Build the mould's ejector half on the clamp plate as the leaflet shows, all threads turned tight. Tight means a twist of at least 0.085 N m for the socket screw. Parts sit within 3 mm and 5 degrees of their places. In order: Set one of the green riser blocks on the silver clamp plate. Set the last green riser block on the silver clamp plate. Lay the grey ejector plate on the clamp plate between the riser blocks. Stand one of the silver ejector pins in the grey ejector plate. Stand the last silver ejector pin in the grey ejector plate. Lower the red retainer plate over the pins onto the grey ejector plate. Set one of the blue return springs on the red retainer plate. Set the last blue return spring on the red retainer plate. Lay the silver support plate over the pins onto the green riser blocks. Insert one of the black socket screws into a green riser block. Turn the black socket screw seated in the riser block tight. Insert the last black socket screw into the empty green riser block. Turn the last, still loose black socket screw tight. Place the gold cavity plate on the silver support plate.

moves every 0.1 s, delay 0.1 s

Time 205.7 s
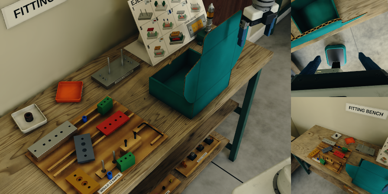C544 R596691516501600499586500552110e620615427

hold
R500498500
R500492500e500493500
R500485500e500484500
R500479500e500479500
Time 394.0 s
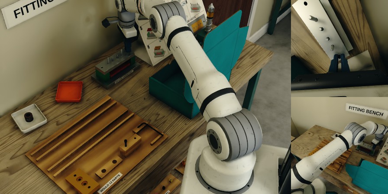C544 R484747572501600500461500592008e520655492

R500500499500533500500
R500500499500548500500
R500500499500553500500
R500500499500553501500
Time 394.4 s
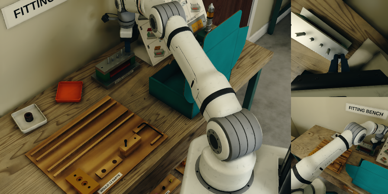C544 R484747572501600501523499597008e520655492

R500500499500553501500
R500500499500553501500
R500500499499553500500
R500500499499553500500
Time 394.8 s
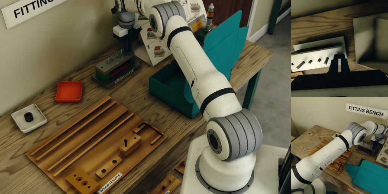C544 R484747572501600500585499552008e520655492

R500500499500553501500
R500500500500480500500
hold
hold
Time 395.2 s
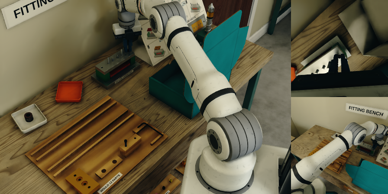C544 R484747572501600500589499546008e520655493

hold
hold
R500500500501517500500
R500500500501535500500
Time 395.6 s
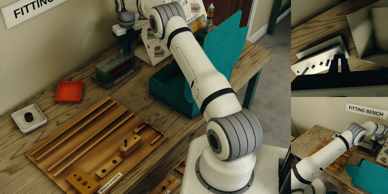C544 R484747572501600500591499541008e520655492

R500500500500541500500
R500500500500542501500
R500500500500543501500
R500500500500543500500
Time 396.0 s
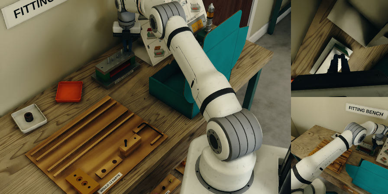C544 R484747572501600500598499480009e520655492

R501500500500542500500
R501500500500539500500
R501500500500525500500
hold
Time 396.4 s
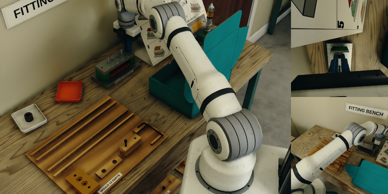C544 R484747572501600500576499435008e520655492

hold
hold
R501500500500512500500
R501500500500522500500
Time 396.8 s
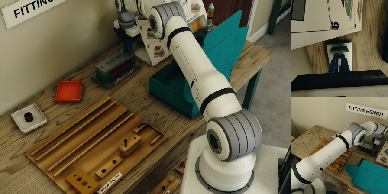C544 R484747572501600500569499428008e520655492

R501500500500516500500
R500500499500506500500
hold
hold
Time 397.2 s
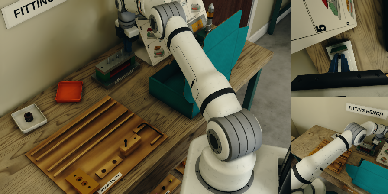C544 R484747572501600500558500419008e520655492

R500500499500501500511
hold
R500500499500500500500
R500499500
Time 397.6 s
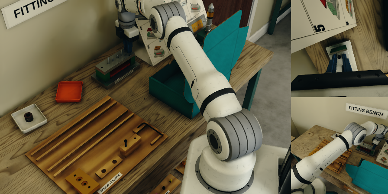C544 R484747572501600500558500418019e520655492

R500493500
R500483500
R500475492500499500505
R501470479
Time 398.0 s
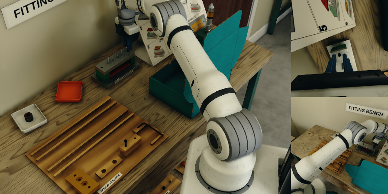C544 R484741571501600500558499419024e521650491

R501474464500498500500
R501486452500497500500
R502496446500497500500
R502500445500497500500
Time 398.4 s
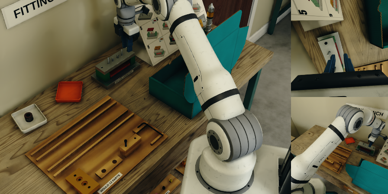C544 R485733551501600501561500421024e522628479

R502502444499497500500
R502503444499498500500
R502504444499498500500
R501505444499497500500
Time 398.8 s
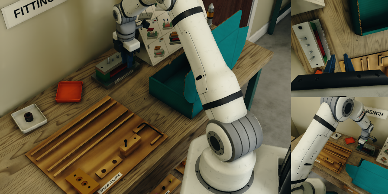C544 R486734530500600501564500423024e522617470

R501505445499497500500
R501505445500497500500
R502505445500497500500
R502505444499497500500
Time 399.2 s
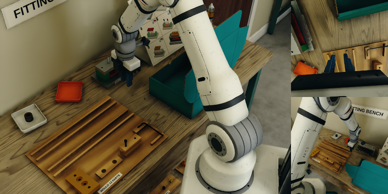C544 R487737503500600501568501427024e522605455

R501505445499497500500
R501505445
R501505445500498500500
R502505445500497500500
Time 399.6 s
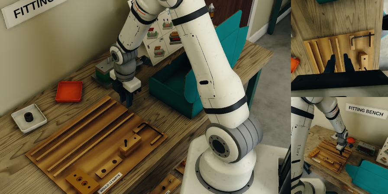C544 R487739478500600501570501429024e521599444

R502505444499497500500
R501505444499497500500
R501504451499497500500
R501503462
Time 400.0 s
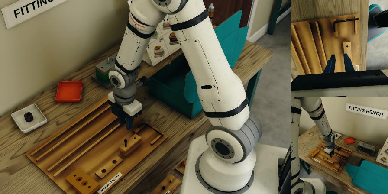C544 R488741455500600501574500433024e519596434

R500502476
R500501490
hold
R500500500500499500500
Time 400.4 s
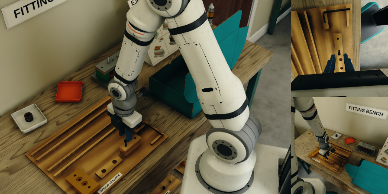C544 R488741449500600501574500433024e518596431

hold
hold
R500507501
R499514501
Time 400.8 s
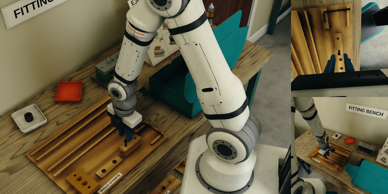C544 R489743449500600501575500433024e517596431

R499515501
R500512500
R501507500
hold
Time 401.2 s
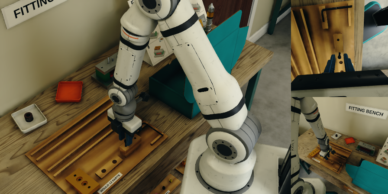C544 R488748449500600500575500433024e512600434

hold
R500500500500500500476
hold
hold
hold
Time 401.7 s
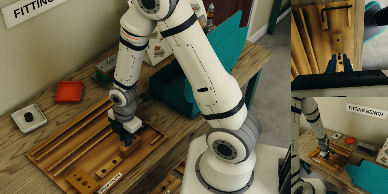C544 R488748449500600500575500433014e512600434

hold
hold
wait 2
R500491500
R500482500
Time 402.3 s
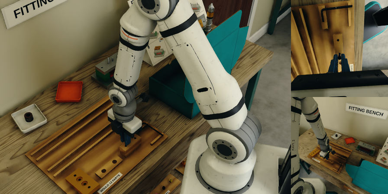C544 R488748449500600500575500433009e513599434

R501472499
R500463500
R499455503
R498453508
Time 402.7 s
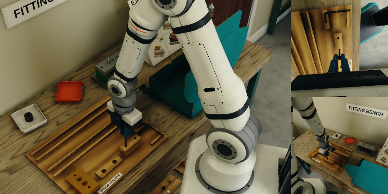C544 R488734449500600501575500433009e527591426

R494462522
R489475537
R486488546
R485495549
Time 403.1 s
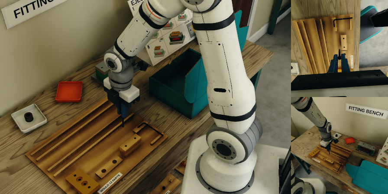C544 R485720461500600500575500433009e532589427

R486498550
R486499550
R485499550
R485499550
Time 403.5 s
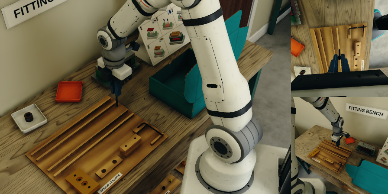C544 R479719480500600500574500433009e527593436

R486499549
R486499549
R485498550
R485498550
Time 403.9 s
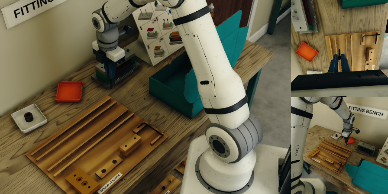C544 R471718504501600500575500433009e520603451

R486499549
R486499549
R485498549
R485500548
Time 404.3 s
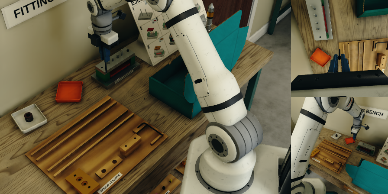C544 R465718526501600500574500433009e515615463

R487506544
R490513536
R494516522
R497515509
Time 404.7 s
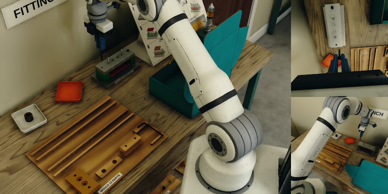C544 R460722543501600500574499433009e511630474

R499508502
hold
hold
hold
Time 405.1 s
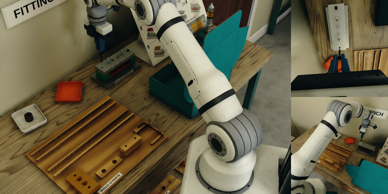C544 R459725544500600501574500433009e510631474

hold
R500500500
R500502500
R500504500
R500505500
R500505500
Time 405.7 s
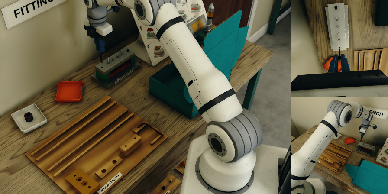C544 R459726544500600500574500433009e510632475

R500504500
R500504500
R500505500
R500505499
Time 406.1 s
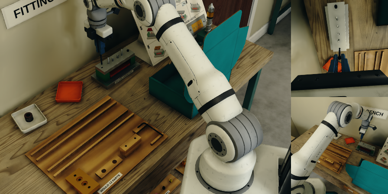C544 R459728544500600501574500433009e510632475

R500505499
R500505500
R500505500
R500505500
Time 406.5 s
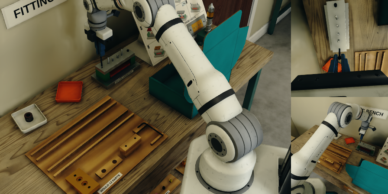C544 R459731544500600500574500433009e509633475

R500505500
R500505500
R500505500
R501505500
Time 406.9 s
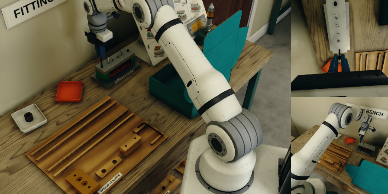C544 R459733544500600500574500433009e509635476

R501505500
R500505500
R500505500
R500505500
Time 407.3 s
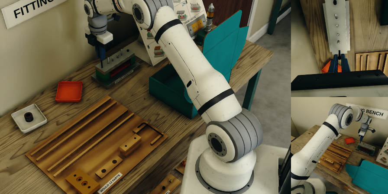C544 R459736544500600500574500433009e508636476

R500505500
R500505500
R500505500
R500505500
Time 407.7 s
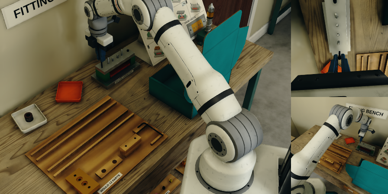C544 R459738544500600500574500433009e508637477

R500505500
R500505500
R500505500
R501505500
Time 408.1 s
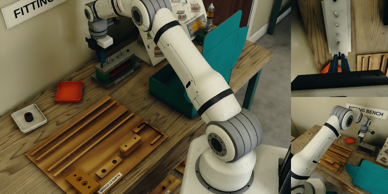C544 R459740544500600500574500433009e508638477

R501505500
R500506500
R500506500
R500505500
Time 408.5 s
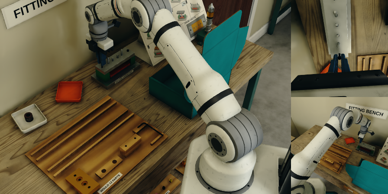C544 R459743544500600500574500433009e507639478

R500504500
R500505500
R500505500
R500505500
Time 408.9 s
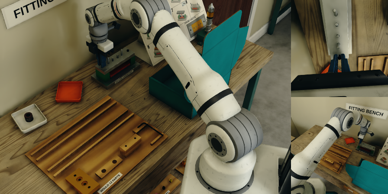C544 R459745544500600500574500433009e507641478

R500505500
R500505500
hold
R500500500
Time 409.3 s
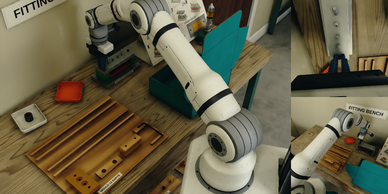C544 R459747544500600500574500433009e507642479

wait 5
R500500500500500500510
R500500500500500500508
hold
hold
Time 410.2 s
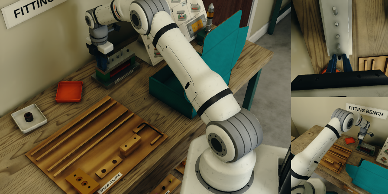C544 R459747544501600500574500433017e507642479

R501499500
R501498500
R500497500500498500500
R500498499500481500500
R500499499500462500500
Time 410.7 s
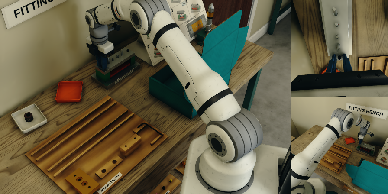C544 R459746544500600500578500437017e507641479

R500500500500452500500
R500500500500450500500
R500500500500450500500
R500499500500450500500
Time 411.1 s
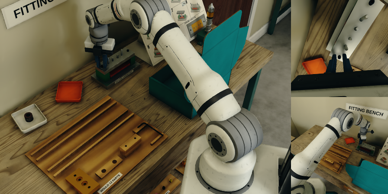C544 R459746544500600500600500503017e507641479

R500500500500450500500
R500500500501450500500
R500500500501450499500
R500499500500450499500
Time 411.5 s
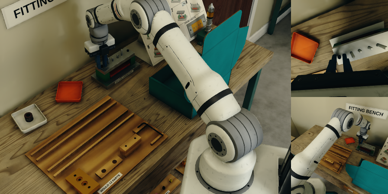C544 R459746544500600500571500571017e507641479

R500500500500450500500
R501500500500450500500
R501499500500450500500
R500500500501449500500
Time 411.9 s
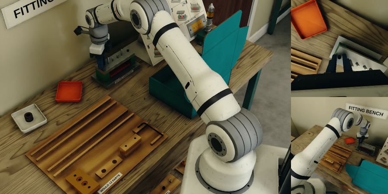C544 R459746544500600500503500600017e507641479

R500500500501449500500
R500499499500450500500
R500500500500450500500
R500500500501450500500
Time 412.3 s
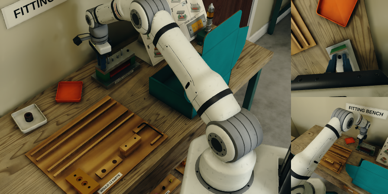C544 R459746544500600500433500574017e507641479

R500500500501450500500
R500499500500450499500
R500500500500450499500
R500500500500452500500
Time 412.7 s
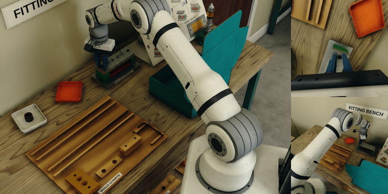C544 R459746544501600500400501508017e507641479

R501500500500469500500
R501499500500489500500
R500500500
hold
